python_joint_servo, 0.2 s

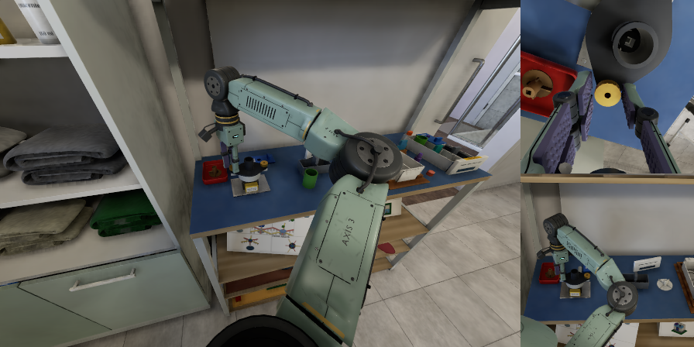R joints 37 109 -75 92 110 -103 114, 719 106 105, 0 0 -100, -82 -58 0, 30. Torso joints 572. Camera 242 2 453, 78 2 -63, 3 -100 0
arm.servo_j([0.652, 1.903, -1.313, 1.607, 1.924, -1.799, 1.995])
arm.gripper.move(0.030)
torso.move(0.572)

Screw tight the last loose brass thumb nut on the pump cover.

arm.servo_j([0.636, 1.851, -1.269, 1.608, 1.877, -1.848, 1.506])
